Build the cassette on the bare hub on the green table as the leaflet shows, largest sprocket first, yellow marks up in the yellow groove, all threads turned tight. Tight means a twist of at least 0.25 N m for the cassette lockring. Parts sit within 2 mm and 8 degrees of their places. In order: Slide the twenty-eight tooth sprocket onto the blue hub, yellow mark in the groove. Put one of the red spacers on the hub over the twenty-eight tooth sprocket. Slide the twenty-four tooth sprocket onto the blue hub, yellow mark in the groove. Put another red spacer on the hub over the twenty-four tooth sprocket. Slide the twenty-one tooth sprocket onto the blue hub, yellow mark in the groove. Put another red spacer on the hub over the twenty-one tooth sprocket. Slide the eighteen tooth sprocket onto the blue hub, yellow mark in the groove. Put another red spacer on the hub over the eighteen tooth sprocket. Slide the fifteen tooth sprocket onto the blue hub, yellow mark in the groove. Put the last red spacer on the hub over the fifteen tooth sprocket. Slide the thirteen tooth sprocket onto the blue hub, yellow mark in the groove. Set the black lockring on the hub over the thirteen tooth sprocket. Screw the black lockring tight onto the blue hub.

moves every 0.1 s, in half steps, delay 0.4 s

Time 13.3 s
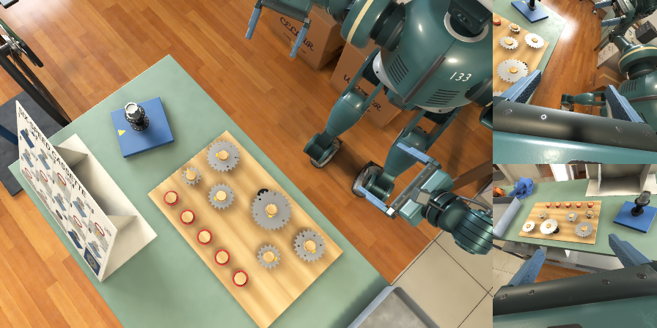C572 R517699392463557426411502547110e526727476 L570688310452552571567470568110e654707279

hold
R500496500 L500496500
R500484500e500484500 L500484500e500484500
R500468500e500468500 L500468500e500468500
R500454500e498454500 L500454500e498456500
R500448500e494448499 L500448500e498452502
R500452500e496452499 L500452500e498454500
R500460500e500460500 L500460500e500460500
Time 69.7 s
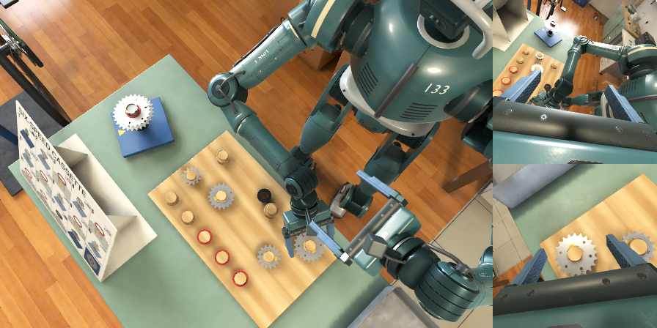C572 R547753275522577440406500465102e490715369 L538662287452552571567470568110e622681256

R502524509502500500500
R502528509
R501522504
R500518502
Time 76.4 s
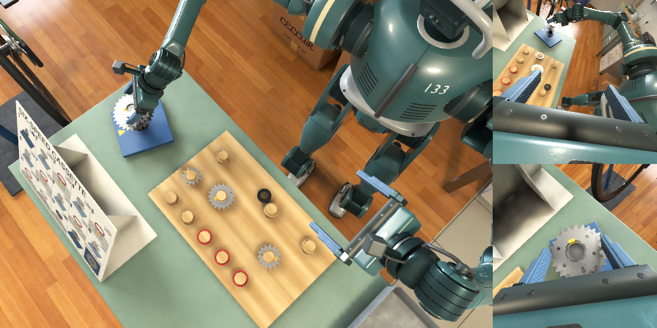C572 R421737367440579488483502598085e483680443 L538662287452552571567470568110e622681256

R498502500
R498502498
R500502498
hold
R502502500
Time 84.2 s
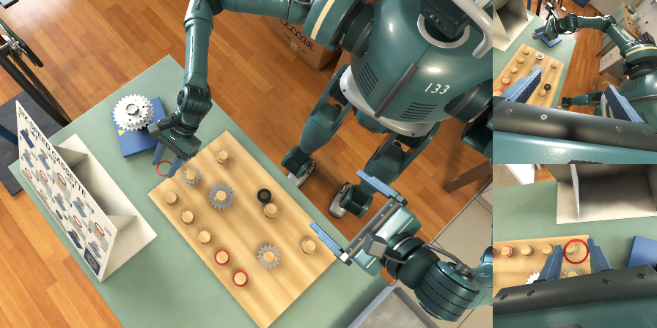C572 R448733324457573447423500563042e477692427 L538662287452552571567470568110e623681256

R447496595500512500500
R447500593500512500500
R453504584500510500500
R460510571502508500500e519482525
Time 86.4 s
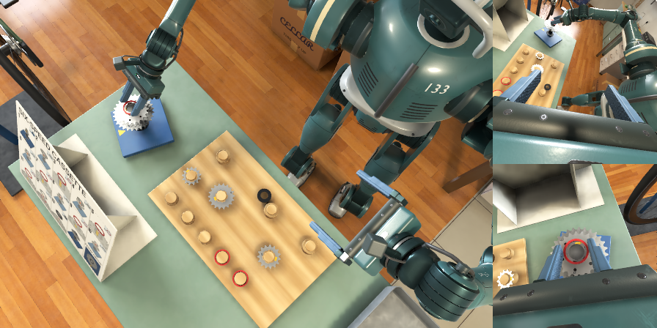C572 R422736366448573456436500577042e489672451 L538662287452552571567470568110e622681256

R498502502
hold
R498502500
R500502498
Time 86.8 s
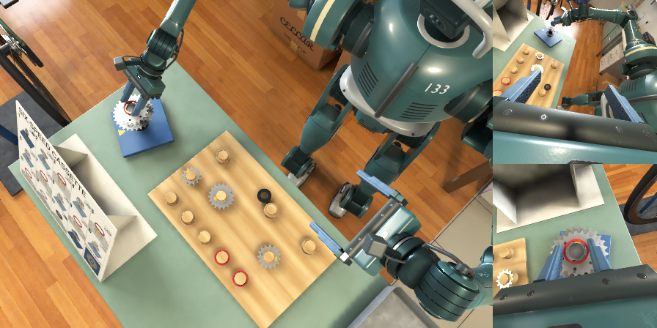C572 R422736367448573456436500577042e489672452 L538662287452552571567470568110e622681256

hold
hold
hold
R500500500
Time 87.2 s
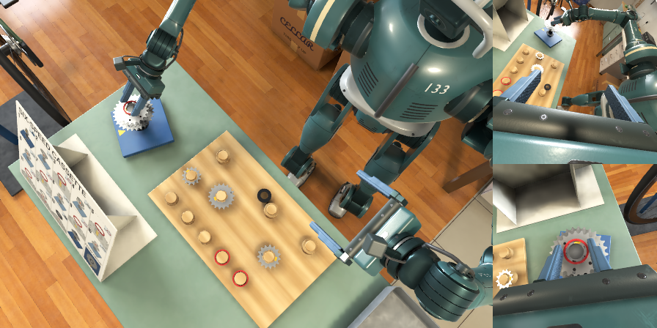C572 R422737367448573456436500577042e489672451 L538662287452552571567470568110e622681256

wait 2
R500506502
R500510502
R500512500
R500512500
R500510500
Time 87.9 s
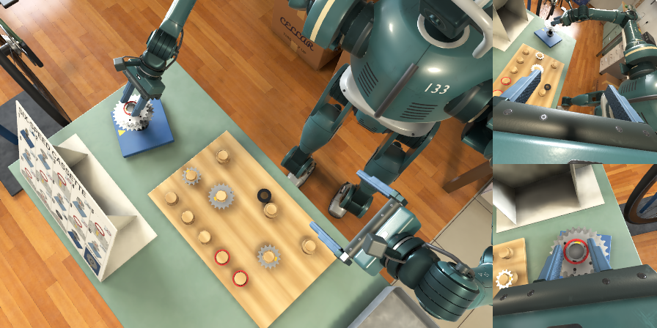C572 R422737367448573456436500577042e489672451 L538662287452552571567470568110e622681256

R500506500500500500512
hold
hold
hold
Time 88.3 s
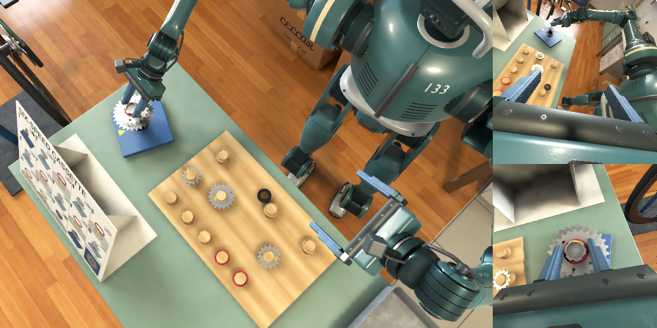C572 R422739367448573456436500577042e489673451 L538662287452552571567470568110e622681256

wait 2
R502478500
R505458495500498500500
R528464473500494500500
R555486446500492498537
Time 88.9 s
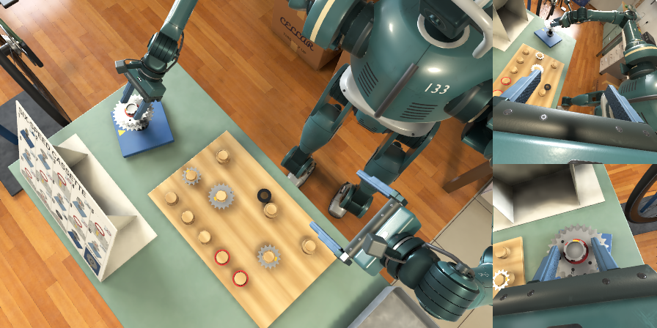C572 R422740367448573456436500577054e489673451 L538662287452552571567470568110e622681256

R570502431503492497500
R573508426502492498500
R575512426500490498500
R577514427500490498500
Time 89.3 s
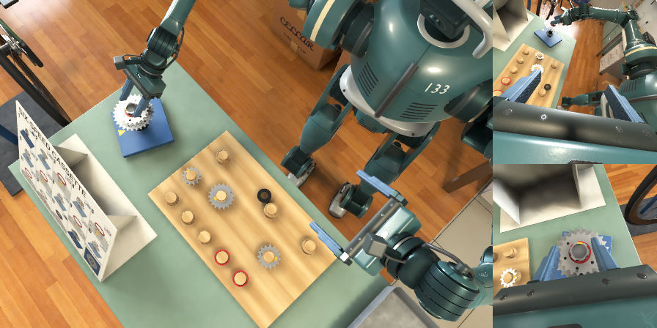C572 R424734365449573455434500575054e490672452 L538662287452552571567470568110e622681256

R577516427502492498500
R576518424503492497500
R575520426503490497500
R575520428503490497500
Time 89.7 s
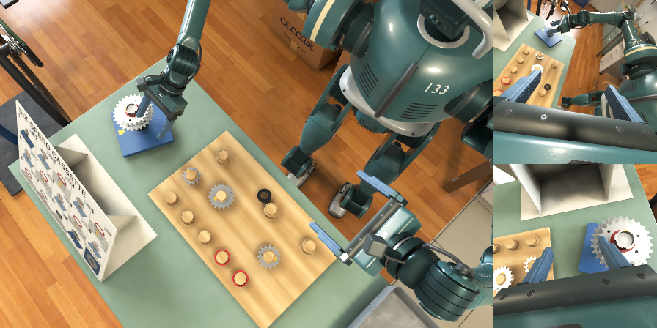C572 R440735350452574453430500571081e486676447 L538662287452552571567470568110e622681256

R575524428503490497500
R575526428503490497500e481548428
R576532431503490497500e486546423
R572534432502492498500e490546422
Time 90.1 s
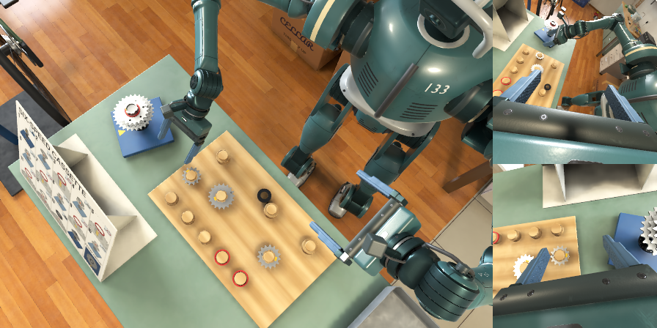C572 R457738335457576451425500566091e480686437 L538662287452552571567470568110e622681256

R564540442502492498500e499548430
R551540452502492498500
R533538470502494498500
R518532483500496498500
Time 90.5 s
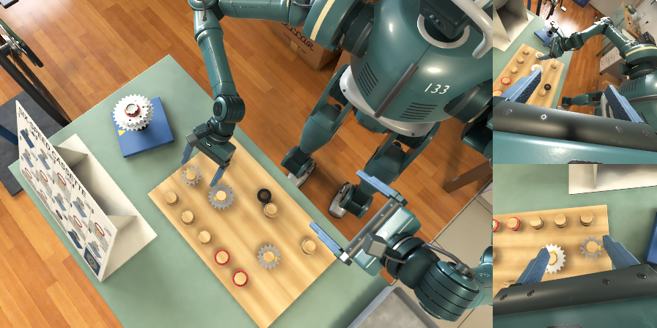C572 R473743321462578450421500561091e477696422 L538662287452552571567470568110e622681256

R508520493
R504508499
hold
hold
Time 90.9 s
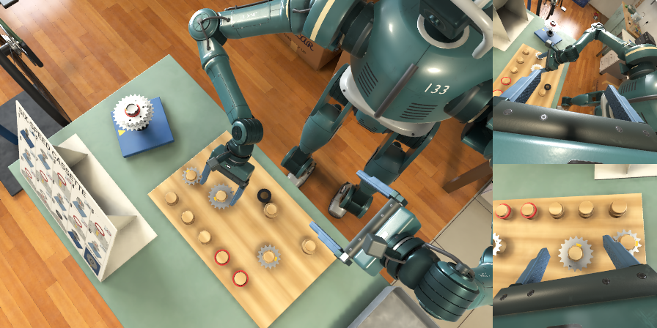C572 R484751311465579450418499557091e477705410 L538662287452552571567470568110e622681256

R498514502
R495528503500498500500
R498530502
R498524502
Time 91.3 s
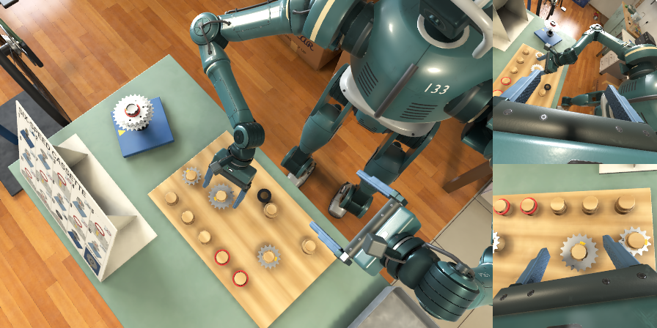C572 R486754310466579449417500556091e478707409 L538662287452552571567470568110e622681256

R500516500
R500510500
R500506500
R500506500
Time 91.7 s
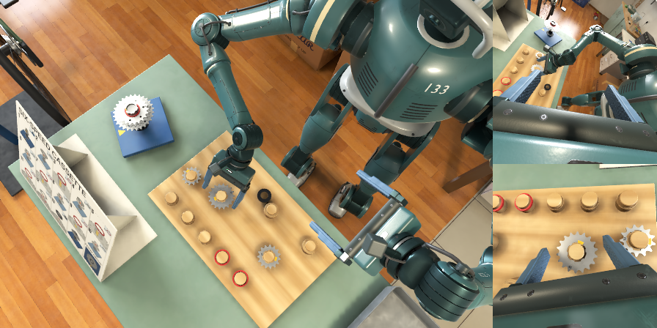C572 R485758310466579449417500555091e478708410 L538662287452552571567470568110e622681256

hold
hold
R502498500500500500471
hold
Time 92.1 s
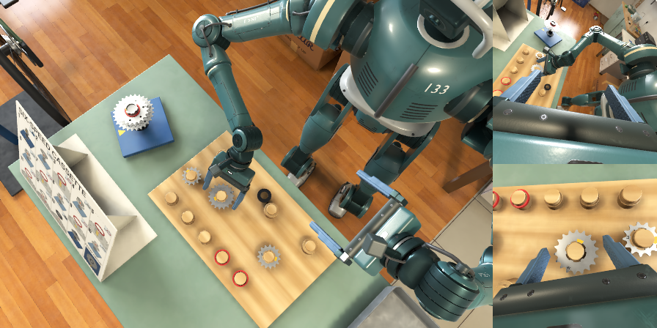C572 R485761310466579449417500555091e479709410 L538662287452552571567470568110e622681256

R500500500
hold
hold
hold
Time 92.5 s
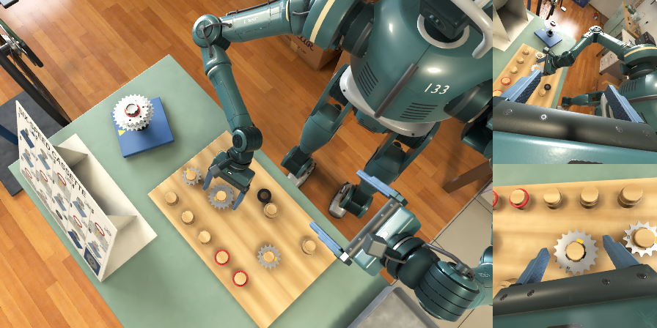C572 R485761310466579449417500555088e479709410 L538662287452552571567470568110e622681256

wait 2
R500480500
R498456502
R486432509
R473420521500502500500
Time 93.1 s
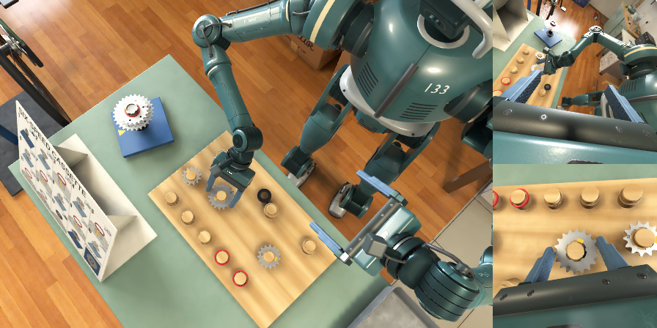C572 R485761310466579449417500555073e479709410 L538662287452552571567470568110e622681256

R455424539
R438436558e495434571
R428448568
R425458572
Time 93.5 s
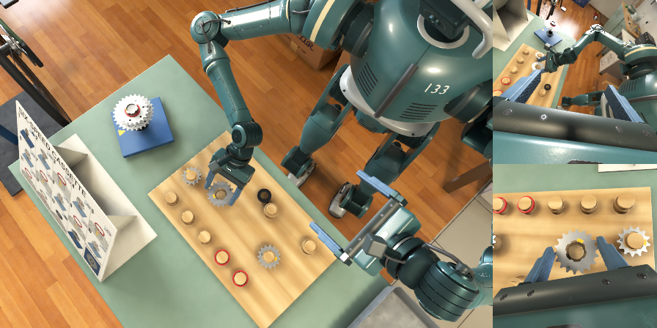C572 R483751312466579449417500555073e477703413 L538662287452552571567470568110e622681256

R421466573498502500500
R418472574
R418476576
R420480579
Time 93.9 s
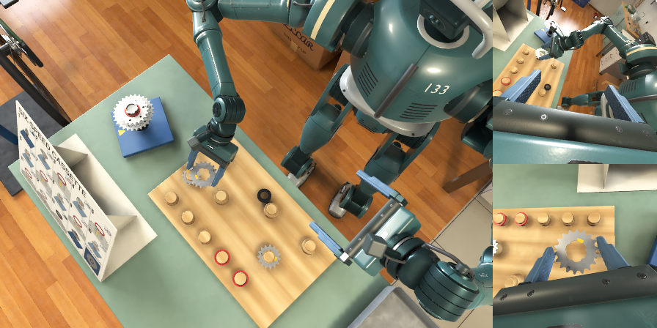C572 R472739322466579450417500556073e477693424 L538662287452552571567470568110e622681256

R420484579502502502500
R420488579
R420492579
R420496577
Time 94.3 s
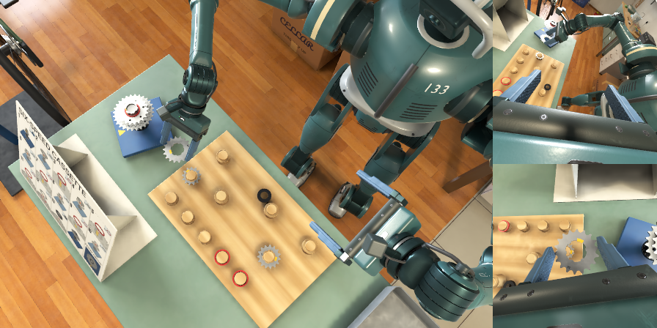C572 R455733337466579449417501556073e482682440 L538662287452552571567470568110e622681256

R428504570
R437510562500502502500
R456516542
R476520526
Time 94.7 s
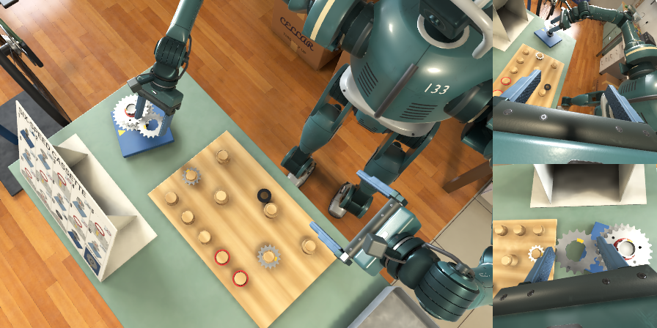C572 R437731353465579450418500557073e487675449 L538662287452552571567470568110e622681256

R492516510502500500500
R497506503
hold
hold
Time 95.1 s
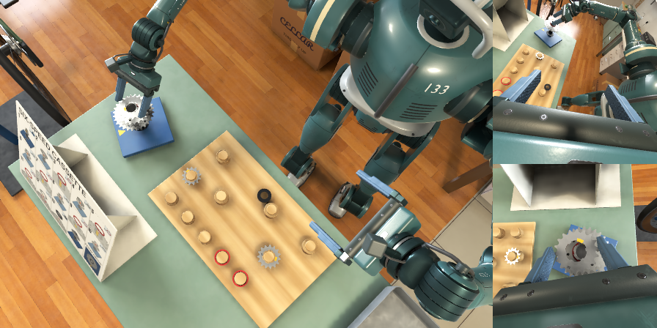C572 R423733365465579449418500558073e489672451 L538662287452552571567470568110e622681256

R500502498
R500506498
R500508498
R500506500500498500500
R500502500
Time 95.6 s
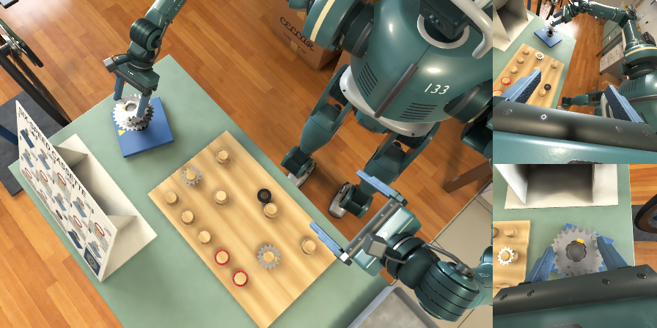C572 R422735367464579450418500558073e489673451 L538662287452552571567470568110e622681256

R500500498
R500500498
R502500500
hold
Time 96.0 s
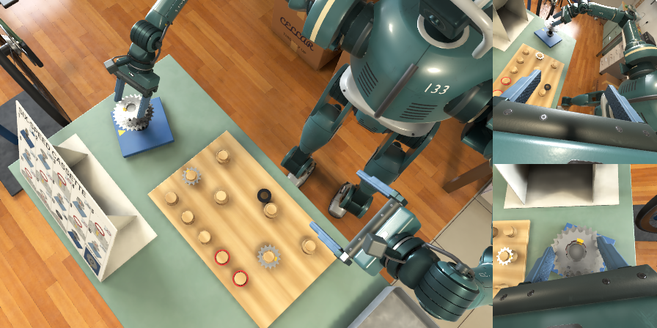C572 R422736366465579450418500557073e488673450 L538662287452552571567470568110e622681256

R502502502
R500502502
R498502502
hold
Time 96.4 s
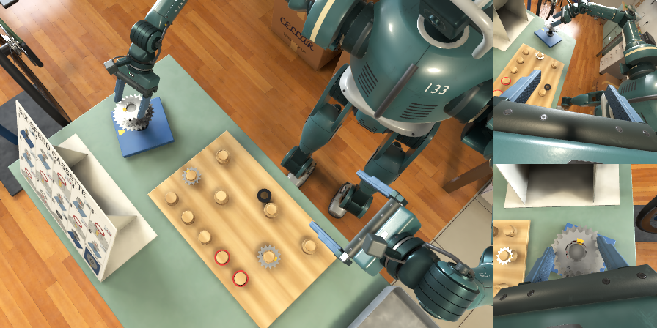C572 R422737366465579450418500557073e488673450 L538662287452552571567470568110e622681256

R498502500
R498502498
R500502498
hold
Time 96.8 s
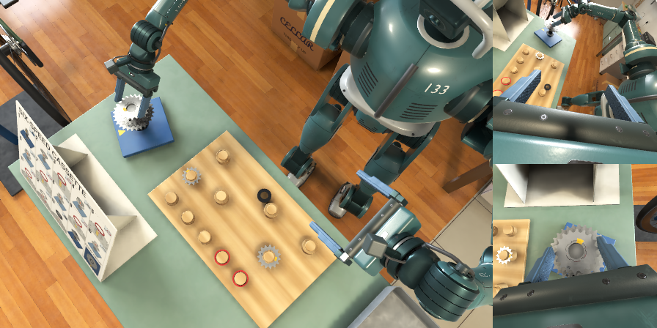C572 R422737366465579450418500557073e488673450 L538662287452552571567470568110e622681256

R500500500
hold
hold
R500506502
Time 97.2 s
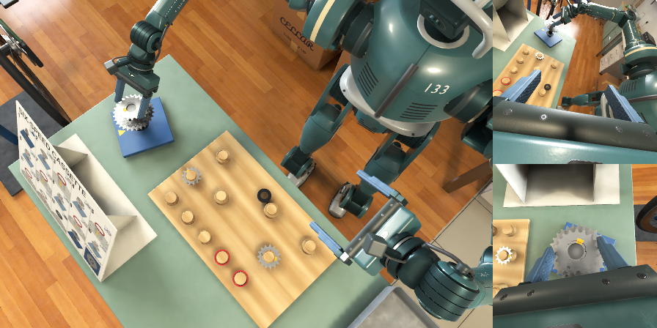C572 R422737366465579450418500557073e488673450 L538662287452552571567470568110e622681256

R500512502
R500514500
R500508500500500500512
hold
R500500500
hold
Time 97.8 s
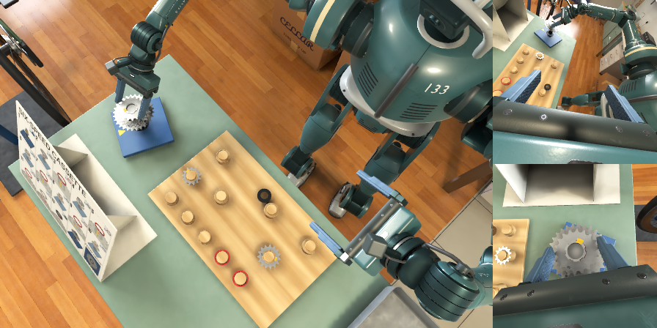C572 R422738366465579450418500557073e488674450 L538662287452552571567470568110e622681256

hold
hold
R503478497
R509460486500498500500
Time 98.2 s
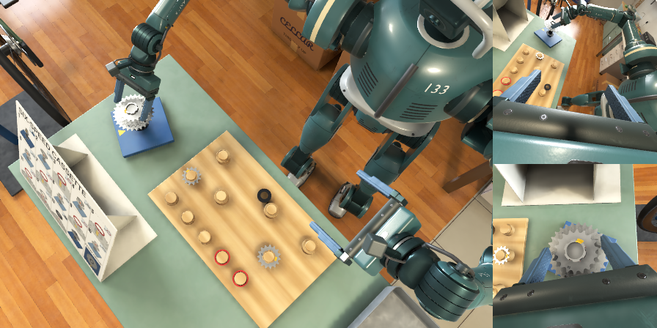C572 R422739366465579450418500557085e488674450 L538662287452552571567470568110e622681256

R526468456498494500500
R545488424498490500477
R557502406498488502500
R560506402498490502500
R560510402498490502500
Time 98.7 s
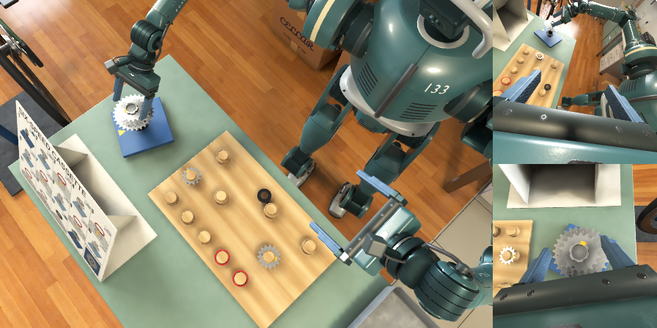C572 R424734364465579449417500556085e488673450 L538662287452552571567470568110e622681256

R558510402496488501500
R560514402496488501500e473534447
R560514402498488500500
R562514403498488502500
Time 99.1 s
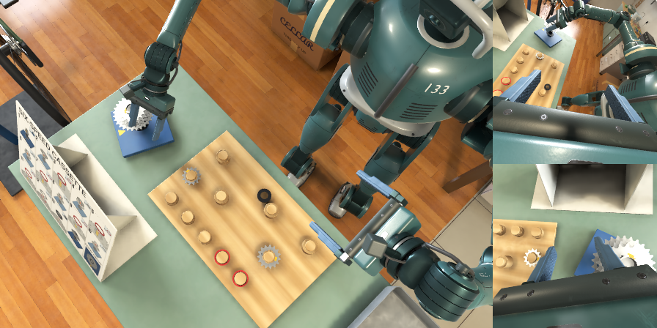C572 R436734345469578445413500549062e484678445 L538662287452552571567470568110e622681256

R562518405498488500500
R560518402498488500500
R558516402498488502500
R560520404498488502500
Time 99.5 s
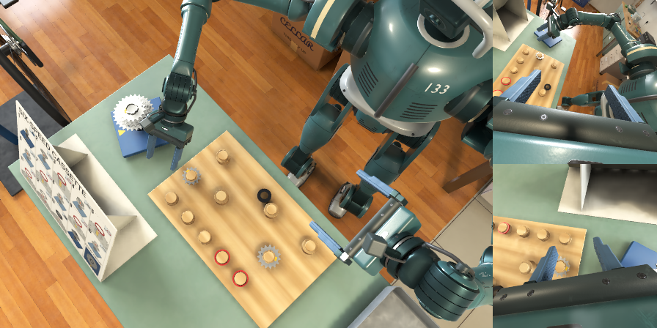C572 R449736325473576441409500542062e479686434 L538662287452552571567470568110e622681256

R559522406498490500500e498536416
R561524407498490500500e502530415
R559524406498488502500
R559530408498488502500
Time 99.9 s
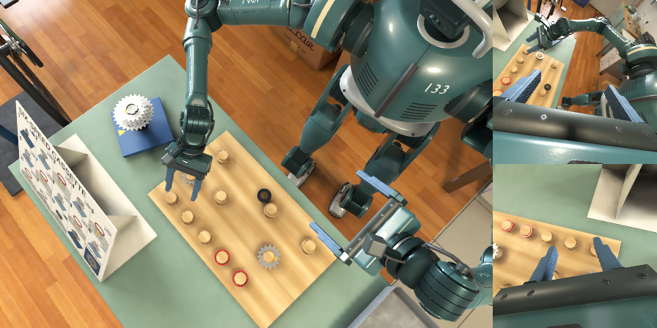C572 R463740305478575438406500533062e475696417 L538662287452552571567470568110e622681256

R556532410498488500500
R552538419498490500500
R543540432498492502500
R528540455498494500500
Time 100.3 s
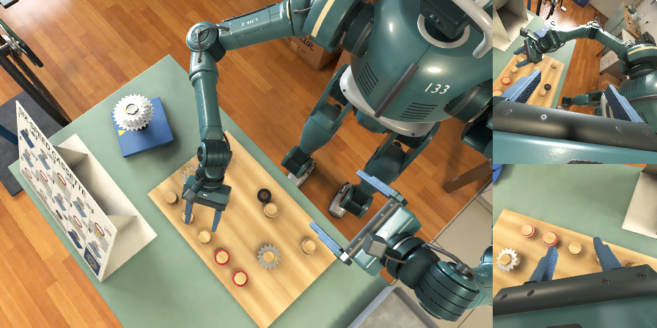C572 R476745285483574435403500525062e476703399 L538662287452552571567470568110e622681256

R515536477498494500500
R506522493
R502508498
hold
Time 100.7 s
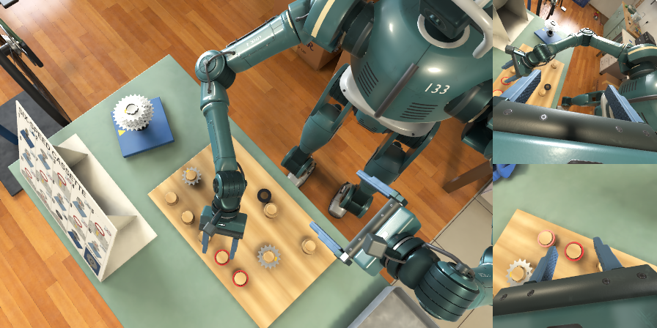C572 R487752269487573433402500519062e482710382 L538662287452552571567470568110e622681256

hold
R498510502
R497522503
R500526502
R500522500
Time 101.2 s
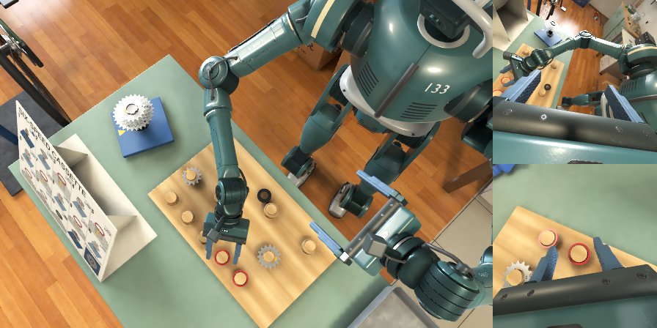C572 R488756267489573433401500517062e484712380 L538662287452552571567470568110e622681256

R500516500
R500512500
R500506500
hold
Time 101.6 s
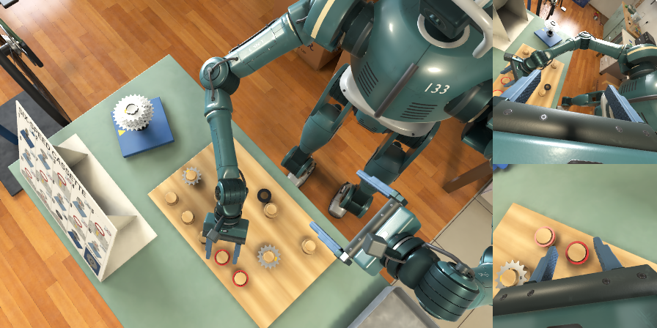C572 R487760267489573432401500517062e484713380 L538662287452552571567470568110e622681256

hold
R500500500502500500469
hold
R500500500500500500500
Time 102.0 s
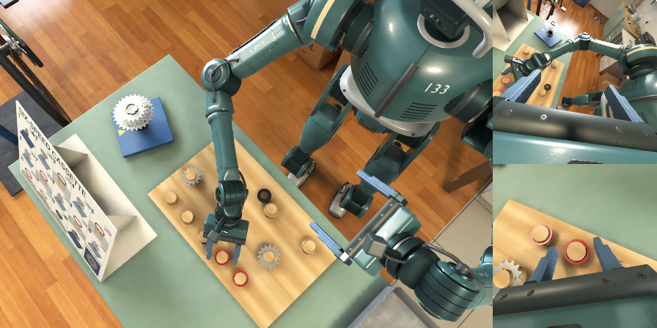C572 R488762267489573432401500517062e485715380 L538662287452552571567470568110e623681256

hold
hold
hold
hold
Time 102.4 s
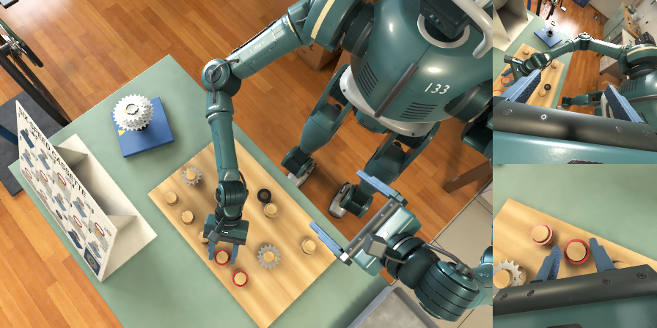C572 R488762267489573433401500517045e485714379 L538662287452552571567470568110e623681256

hold
R500480500e492486500
R498456500
R494432507500506500500
R488422520500512500500
R470426545500514500500
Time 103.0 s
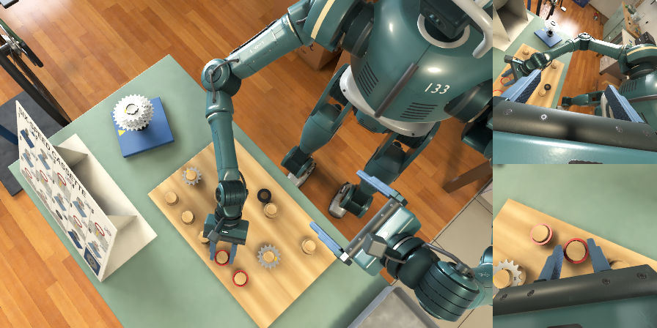C572 R487762267489573433401500517042e485714379 L538662287452552571567470568110e623681256

R457438566500516500500
R447452583500518500500
R446462589500518500500
R443470592500516500500
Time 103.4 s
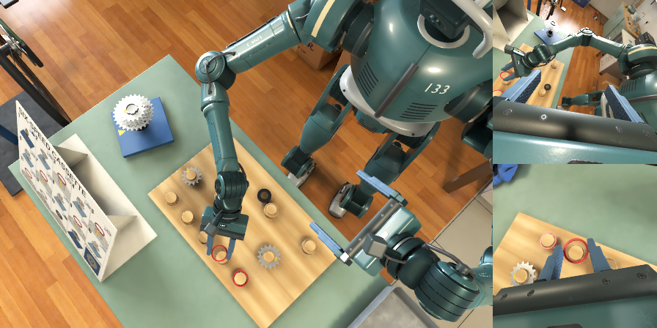C572 R485748270485573433403500522042e482709381 L538662287452552571567470568110e622681256

R441474594500516500500e488462583
R441478594500518500500
R441478594500518500500
R443482594502518500500
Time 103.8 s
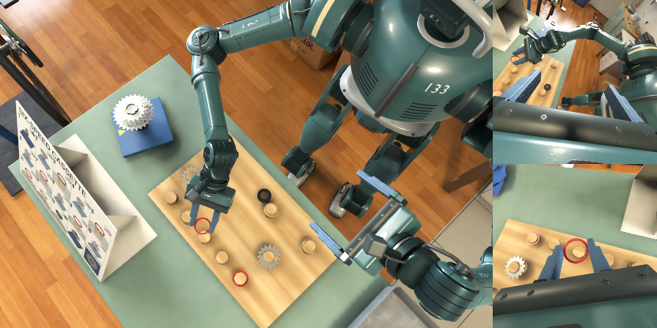C572 R474738288476573436406500535042e477704396 L538662287452552571567470568110e622681256

R442484596502518500500
R440486596500518500500
R440488596500516500500
R440490596500516500500
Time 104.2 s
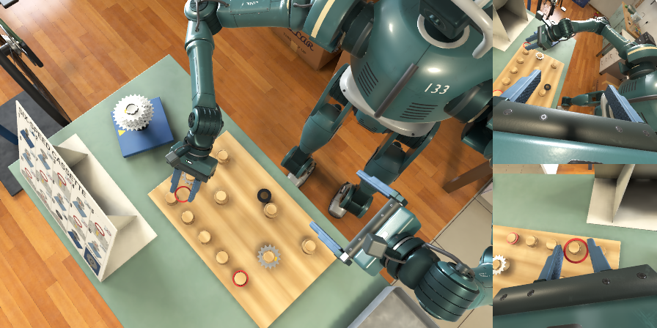C572 R461733308468573439411500546042e475696415 L538662287452552571567470568110e622681256

R440492596500518500500
R440492596500518500500
R440494598500518500500
R440498598500518502500
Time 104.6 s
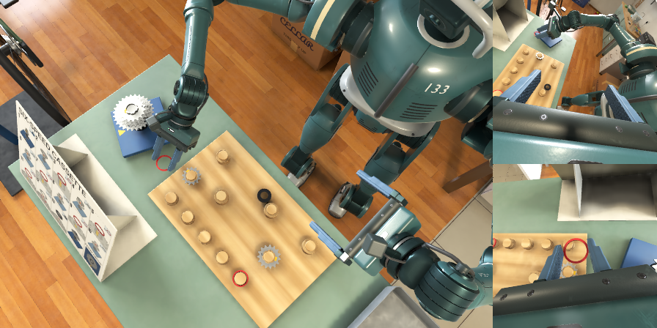C572 R448731328461573444418500557042e478688432 L538662287452552571567470568110e622681256

R442502596502518502500
R448504587502516500500
R455510574500514500500
R469516551500510500500
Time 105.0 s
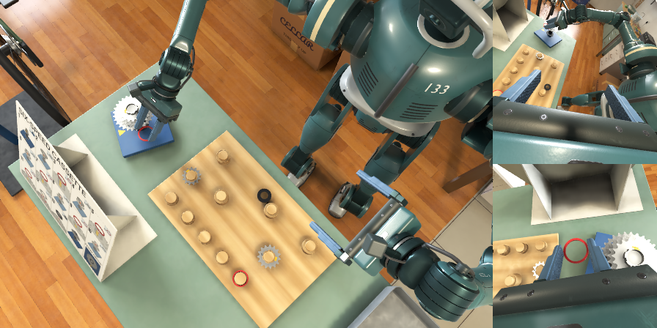C572 R435730348454573449426501568042e484678445 L538662287452552571567470568110e622681256

R481520531
R493514515502502500500
hold
hold
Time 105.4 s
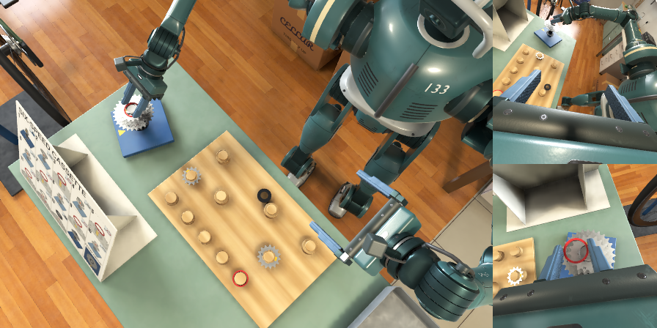C572 R424732365449573455434500575042e489671451 L538662287452552571567470568110e622681256

hold
hold
hold
R500502498
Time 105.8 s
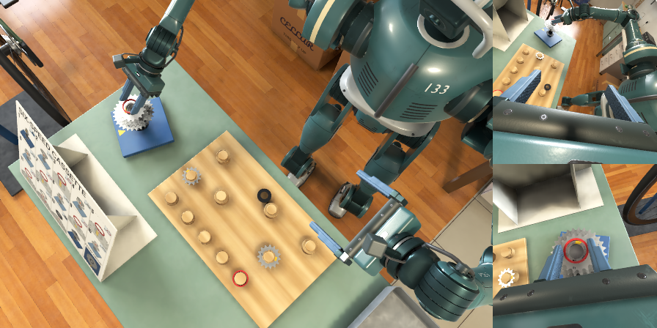C572 R422735367448573456435500576042e490671452 L538662287452552571567470568110e622681256

R500506498
R498510500
R498508500
hold
R500502498
hold
R502502500
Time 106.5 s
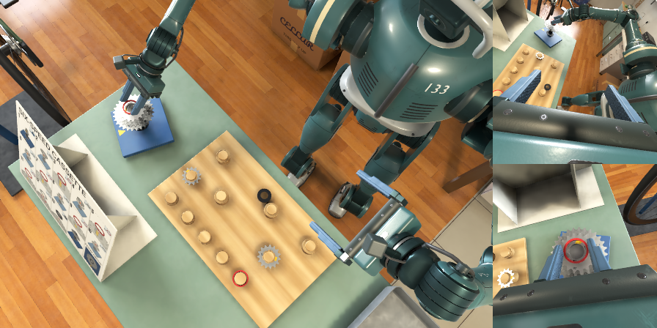C572 R422736367448573456435500576042e490671452 L538662287452552571567470568110e622681256

hold
R502500502
R500500502
hold
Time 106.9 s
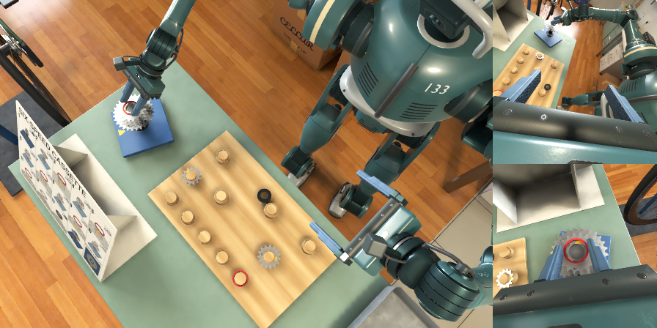C572 R422736367448573456435500576042e489671451 L538662287452552571567470568110e622681256

R498502500
hold
hold
R500502498
